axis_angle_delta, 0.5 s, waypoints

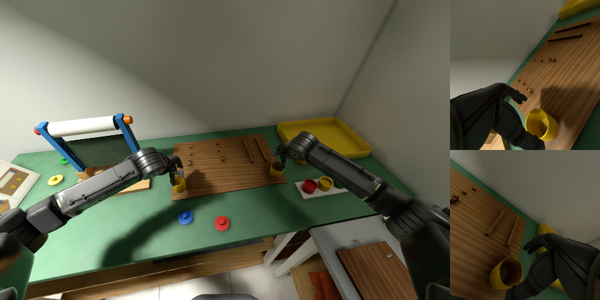R 598 -228 101, 0 0 -100, 100 -8 0, 72, tips 13 -3 104, 20 82 105, 5 82 105, -8 34 56, -18 33 50. L 526 185 102, 0 1 -100, -100 9 0, 72, tips 12 3 104, 20 -80 107, 5 -82 105, -8 -34 55, -18 -33 50. Base. Head 0 45. Camera 135 0 628, 71 0 -71, 0 -100 0

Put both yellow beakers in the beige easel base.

right position: -0.1 0.0 -4.5; rotation: -0.75 0.50 -0.43 0.1; gripper: 7.2; thumb: 0.0 0.0 0.0; index: 0.0 0.0 0.0; middle: 0.0 0.0 0.0; ring: 0.0 0.0 0.0; little: 0.1 0.0 0.1
left position: 0.0 0.5 -4.6; rotation: -0.46 -0.32 0.83 1.1; gripper: 7.2; thumb: 0.0 0.0 0.0; index: 0.1 -0.3 -0.2; middle: 0.0 0.0 0.0; ring: 0.0 0.0 0.0; little: -0.1 0.0 0.0
base: 0.0 0.0 0.0
head: -0.1 0.0
